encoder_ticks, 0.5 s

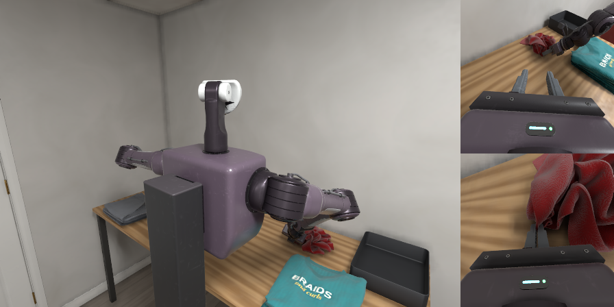R joints 72 15 -122 68 -8 -22 -47, 626 9 31, 61 34 -72, 18 -94 -29, 3. L joints 92 102 -122 125 -11 12 -118, 446 260 241, 61 -61 -50, -71 -71 0, 39. Torso joints 824. Base. Camera -436 -487 779, 73 64 -24, 66 -75 0
2865,2216,658,2819,1959,1803,1510,3,3093,3205,656,3472,1923,2184,706,39,824,0,0,2048

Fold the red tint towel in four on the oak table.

2900,2233,657,2872,1936,1786,1530,0,3094,3219,667,3475,1911,2199,701,39,824,0,0,2048
